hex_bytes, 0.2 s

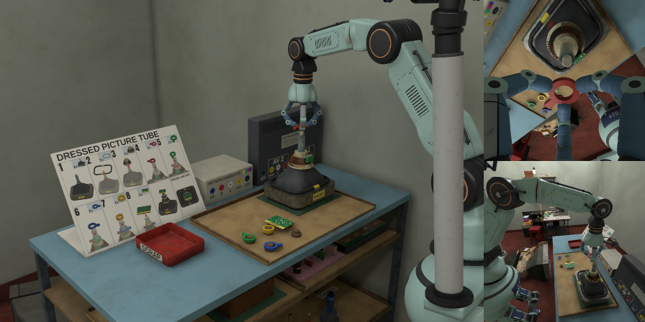R 189 457 1526, 1 100 0, 84 -1 -54, 32, tips 0 -25 132, 21 12 132, -21 11 132. Base. Camera 722, 0 35 94, 100 0 0

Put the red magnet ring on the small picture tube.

8D07AF85F7FF7ED800E18800800800800800800800800800800800800
